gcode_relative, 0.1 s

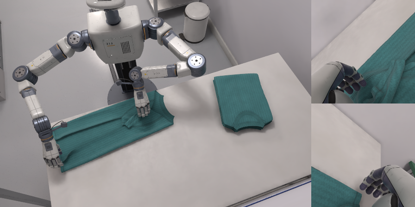R 644 -411 60, 17 1 -99, 98 9 17, 54, tips 15 12 124, 21 81 125, 4 82 125, -13 83 122, -28 84 110. L 448 52 68, 11 -1 -99, -99 0 -11, 54, tips 15 -12 124, 21 -81 125, 4 -82 125, -13 -82 121, -27 -84 109. Base. Camera 1083 70 1333, -46 5 -89, 19 98 -4

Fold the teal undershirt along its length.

T1 G91 G1 X0.1 Y0.4 Z1.2 A0.1 B1.5 C0.3 S54.7
T2 G91 G1 X1.1 Y-0.7 Z1.5 A-0.4 B1.5 C0.6 S54.3
